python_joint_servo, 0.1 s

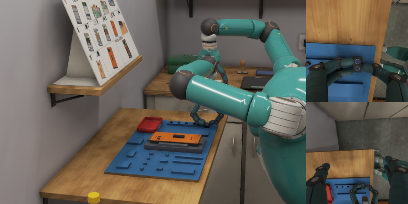R joints -17 116 66 115 -62 97 45, 378 -335 1030, 1 -1 -100, -100 0 -1, 126, tips 0 -75 146, 12 74 147, -12 74 147. L joints 127 17 -76 91 -80 88 -78, 356 -152 917, 0 1 -100, -100 0 0, 15, tips 0 17 129, 12 -15 130, -12 -15 130. Torso joints 393. Base. Camera 89 1681 1602, 24 -92 -30, -97 -25 -2
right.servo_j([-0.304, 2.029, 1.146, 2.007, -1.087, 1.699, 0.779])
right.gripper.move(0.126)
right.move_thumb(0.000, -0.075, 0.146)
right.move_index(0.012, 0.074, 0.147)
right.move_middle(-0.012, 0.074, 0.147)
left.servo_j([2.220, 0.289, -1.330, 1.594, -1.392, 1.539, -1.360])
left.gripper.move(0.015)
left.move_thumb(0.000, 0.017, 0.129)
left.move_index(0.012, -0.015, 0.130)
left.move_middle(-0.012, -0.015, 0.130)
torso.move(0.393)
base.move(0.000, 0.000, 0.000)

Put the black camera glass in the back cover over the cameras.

left.servo_j([2.221, 0.289, -1.328, 1.593, -1.390, 1.541, -1.360])
left.gripper.move(0.000)
left.move_thumb(0.000, 0.015, 0.128)
left.move_index(0.012, -0.012, 0.130)
left.move_middle(-0.012, -0.012, 0.130)
